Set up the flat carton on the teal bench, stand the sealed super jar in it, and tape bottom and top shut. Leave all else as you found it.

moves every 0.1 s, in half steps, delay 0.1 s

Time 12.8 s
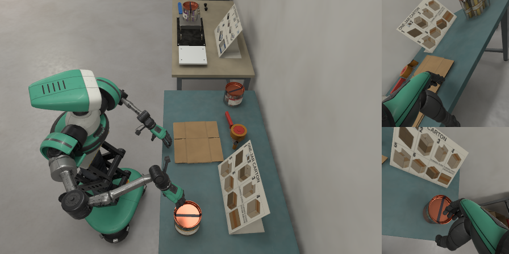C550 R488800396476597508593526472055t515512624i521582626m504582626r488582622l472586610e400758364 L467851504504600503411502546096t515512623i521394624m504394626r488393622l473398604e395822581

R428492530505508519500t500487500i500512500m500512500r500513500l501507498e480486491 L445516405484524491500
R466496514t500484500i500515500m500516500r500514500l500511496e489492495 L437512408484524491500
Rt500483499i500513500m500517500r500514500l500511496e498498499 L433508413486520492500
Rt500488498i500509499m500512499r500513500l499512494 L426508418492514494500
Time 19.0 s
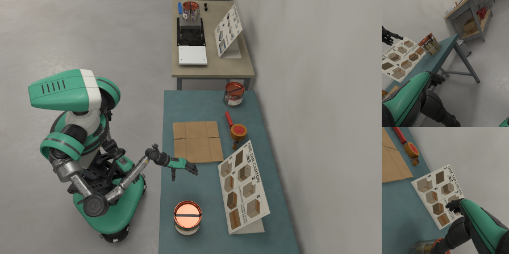C550 R503806423516595474598487515096t515488623i521606624m504606625r488607622l472603603e411789377 L424860453512599489423516562096t515512623i521394624m504394626r488393622l473398604e374834553

R460504461530546537500e507508509
R458502465526542535500e505508509
R461502470525536533500e505510509
R465498476522532529500e505508509
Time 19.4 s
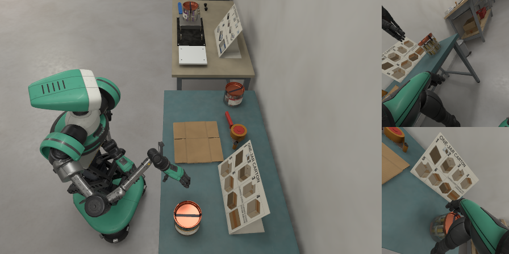C550 R493807417487599494598512485096t515488623i521606624m504606625r488607622l472603603e412791378 L424860453511599489423516562096t515512623i521394624m504394626r488393622l473398604e374834553

R467498480519528528500e504506506
R470496485515524522500e504504506
R474496489512518518500e502504505
R480496491509514515500
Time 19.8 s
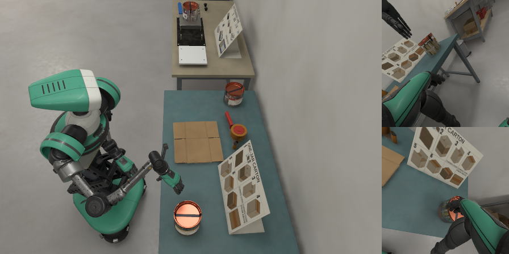C550 R487807415473596507592528473096t515488623i521606624m504606625r488607622l472603603e412792379 L424859453511599489423516562096t515512623i521394624m504394626r488393622l473398604e374834553

R485498494506510511500
R491498496504506506500
hold
hold
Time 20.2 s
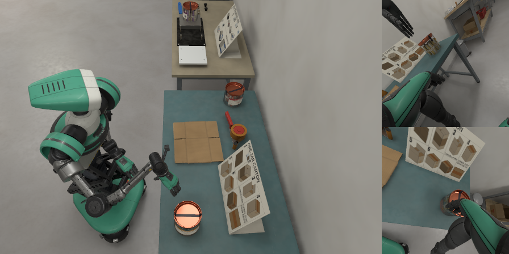C550 R485806414468594511589534469096t515488623i521606624m504606625r488607622l472603603e412792379 L424860453511599489423516562096t515512623i521394624m504394626r488393622l473398604e374834553

hold
Lt511493502i500496498m500498500
Lt542468499i502488495m500489498r499495498l499496498
Lt559437483i504472483m500474492r498488496l496492495
Lt545415463i505465474m500465485r496472485l492486490
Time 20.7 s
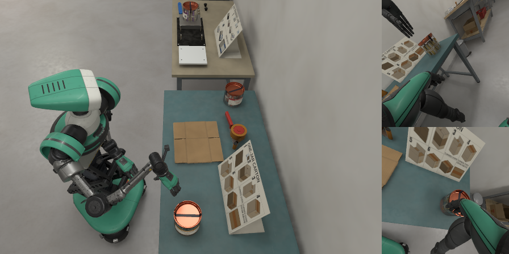C550 R485806414468594511589534469096t515488623i521606624m504606625r488607622l472603603e412792380 L424860453511599489423516562086t557483622i523383619m504382623r487388620l471395602e374834553

Lt501414453i504477481m500471485r496470480l490483485
Lt483445467m500483488l492488488
Li501495495m500491491r498488489
Lt489493497m500493493r499495495l497497496
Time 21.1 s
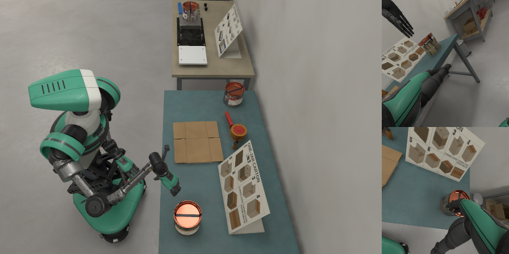C550 R485806414468594511589534469096t515488623i521606624m504606625r488607622l472603603e412792380 L424860453511599489423516562029t562400576i526362603m504352607r483357600l462382591e374834553

Lt493497499 B500501501
Li500497496 B502505506
Lt498499500i500497496l499497496 B507515516
R503500503499500502500 Lt500499500 B513527529
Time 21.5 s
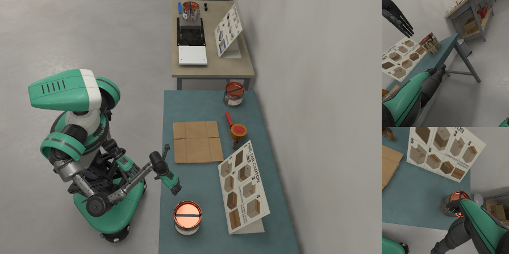C550 R489806421468594511590533472096t515488623i521606624m504606625r488607622l472603603e416792383 L428859458512599490421516560030t556397575i527359600m504347602r482355597l461381590e374834555

Lt500499499i500496495 B517538541
B521547550
Li500498497 B523554557
Li501498497 B524557561
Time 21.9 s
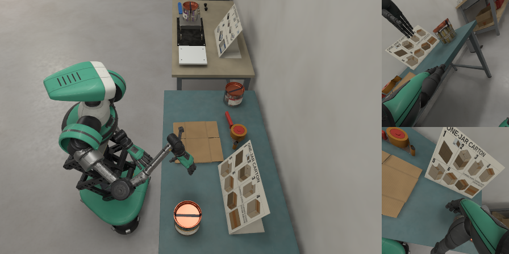C550 R509806454466594506593534484096t515488623i521606624m504606625r488607622l472603603e443792408 L443860482513599491414516549030t555396574i526357597m504347602r482355597l460381590e377834572

B524557561
Li500498498 B523553557
B521547551
R497498497 Li500498497 B517539542
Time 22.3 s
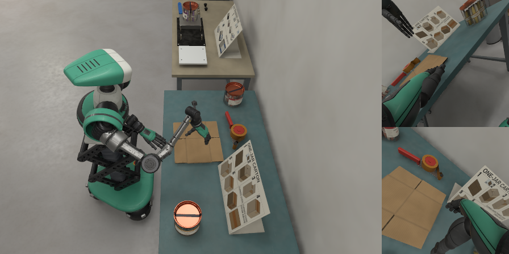C550 R528806503466594499594535502096t515488623i521606624m504606625r488607622l472603603e470792442 L458860519514599493407516532030t555396574i527356597m504347602r482355597l460381589e376834593

Li500498497 B513528530
Li500500499 B507515517
Li500501501
Ll500497497
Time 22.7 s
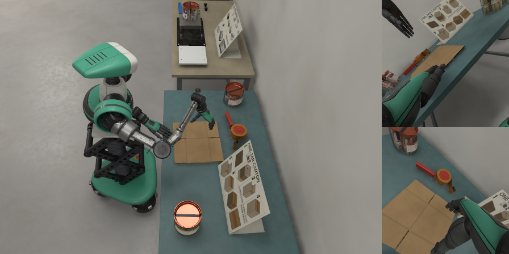C550 R531806516466594497594534506096t515488623i521606624m504606625r488607622l472603603e477792455 L460860528515599494405516528030t555396574i527356596m504347602r482355597l460380589e375834600

hold
hold
L500500504l500498497
Ll499498497
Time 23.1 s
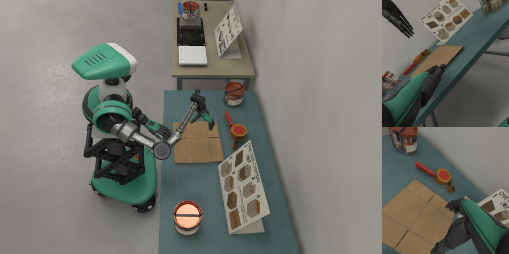C550 R531806515466594498594534506096t515488623i521606624m504606625r488607622l472603603e477792455 L460860527515599494405516528030t555396574i527356597m504347602r482355597l460378586e375834600

hold
hold
hold
hold
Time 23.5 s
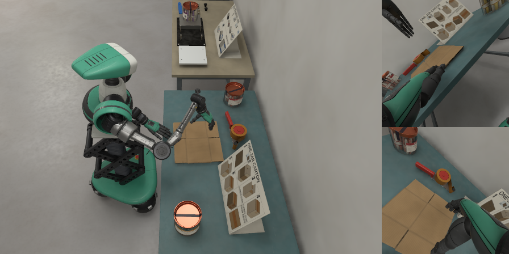C550 R531806514466594498594534506096t515488623i521606624m504606625r488607622l472603603e477792455 L460860527515599494405516528030t555396574i527356597m504347602r482355597l460378587e375834600

R527522518e509486508
R557546535e517484527 Ll500499498
R570556541 Ll500498498
R569556542501498498500 Ll500498497
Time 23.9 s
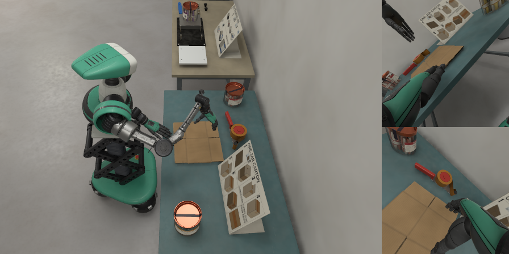C550 R540814520465594498593535506096t515488623i521606624m504606625r488607622l472603603e480790460 L460860527515599494405516528030t555396574i527356597m504347602r482355597l460378587e375834600

R567556542
R564558538
R555568528
R544578519
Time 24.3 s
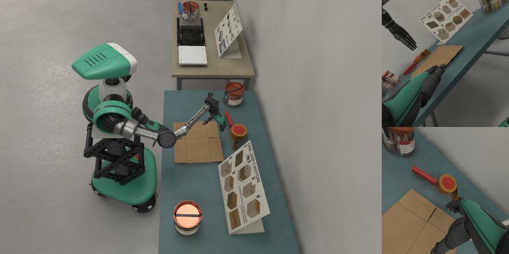C550 R553827528465594497593535507096t515488623i521606624m504606625r488607622l472603603e483789473 L460859527515599494405516528030t555396574i527356597m504347602r482355597l460378587e375834600

R535586510
R528584505
R517554501
R504520500
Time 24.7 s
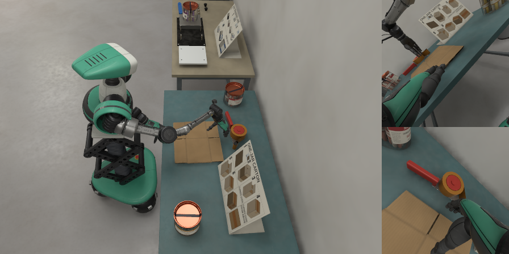C550 R559843529465594497593535507096t515488623i521606624m504606625r488607622l472603603e483792480 L460860527515599494405516528030t555396574i527356597m504347602r482355597l460378587e375834600

hold
hold
R497528501499498506500 L498526495501498498500
R496556500500498511500 L497550492502496496500
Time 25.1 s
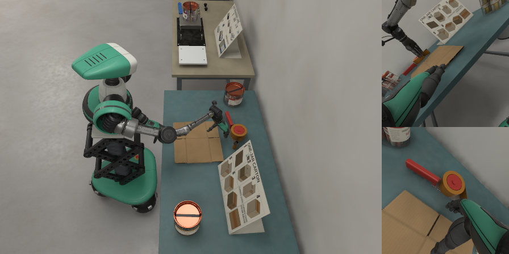C550 R559845529464593497593536507096t515488623i521606624m504606625r488607622l472603603e482792481 L460861527516599495405516527030t555396574i527356597m504347602r482355597l460378587e375834600

R494554499499500508500 L496552494
R496536500499500502500 L499538497
R496518500 L500520500
L500506500
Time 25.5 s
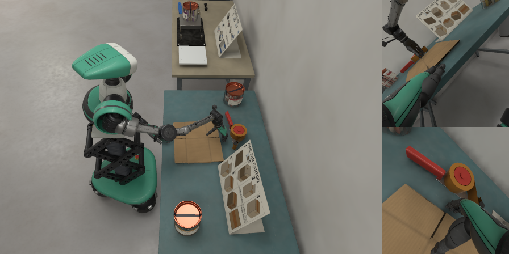C550 R558853529461592497592539507096t515488623i521606624m504606625r488607622l472603603e482794484 L460870526517598495405517526030t555396574i527356597m504347602r482355597l460378587e374833600

R498506499
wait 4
Rm501502501
L503498499
hold
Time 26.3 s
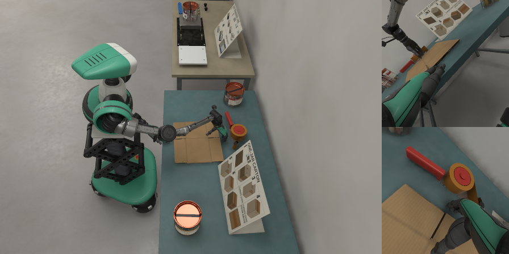C550 R558853529462593497592538507096t515488623i521606624m504605625r488607622l472603603e482794484 L460870526517598495405517526030t555396574i527356597m504347602r482355597l460378587e374833600

L501500498
hold
Rm501503500
R494506499 L504500500
R487506499 L513500501
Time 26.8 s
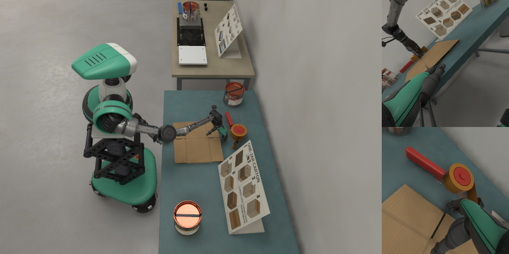C550 R558853529462593497592538507096t515488623i521606624m504606626r488607622l472603603e482794484 L460870525517598495405517526030t555396574i527356597m504347602r482355597l460378587e374833600

R486506498 L519500502
L524500504
L529498504
Rm501497501 L532498503
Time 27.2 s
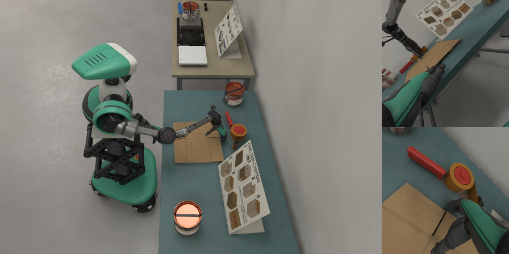C550 R557853529463593497592537507096t515488623i521606624m504610625r488607622l472603603e481795482 L464870526517599495405517526030t555396574i527356597m504347602r482355597l460378587e377835599

L530498502
Rm501496501 L529496504
Rm500494501r500497501 L531496504m498497497e529506499
Ri499496502m500491502r500494501 L533498505m497496495e536508502
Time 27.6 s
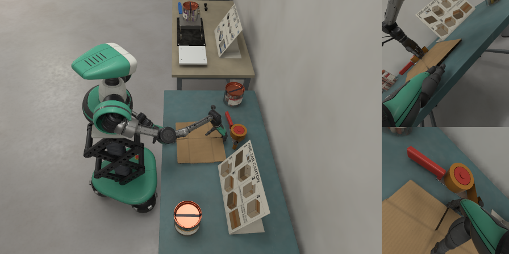C550 R557853529463593497593537507096t515488623i522611622m505615623r487613620l472603603e481795482 L470869526517598495405518527028t555396574i527356597m507351606r484358600l460378587e381836598

Ri499493503m500488503r500491502 L537498505m496496495r498497496e541508505
Ri500490504m500484504r500488504 L537500505m496496495r496496495e546508504
Ri500488504m500483503 L543500505m497495494r495493493e548506501
Ri500492503m500489502r500492502 L540498504r496495495e539506495
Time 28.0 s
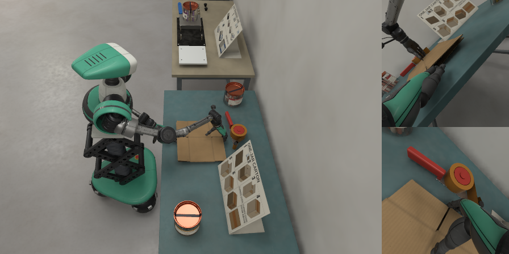C550 R557853529463593497593537508096t515488623i521608623m504607625r487608621l472603603e481795482 L476869527518598495405519527030t555396574i527356597m504346601r483357599l460378587e389837600

L541498505e542504498
L541498505m499499499r497498497e551504507
Rm500493501r501497501 L541498505r499500500e553502509
Rm500494501 L541498505i500501501m499501501r500501501e546500500
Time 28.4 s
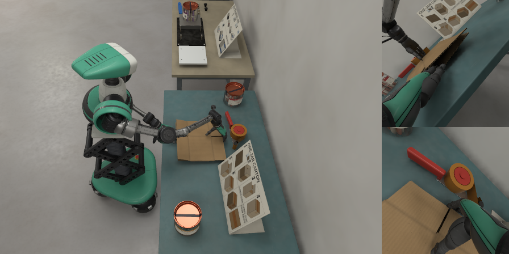C550 R557853529463593497593537508096t515488623i521606624m504604626r487604622l472604603e481795482 L484869527518598495405519527032t555396574i527356596m504343597r481353595l460378587e398838601

Rm500495500r501498501 L543500505m500502503r500502502e538500492
Rr500499501 L543500505i499502502m500503503r500501501e543498497
Rm500496500 L534502506i498503503m500503504r500501501e541498500
Ri500493502r500501500 L520502504m500504505l500501500e528498501
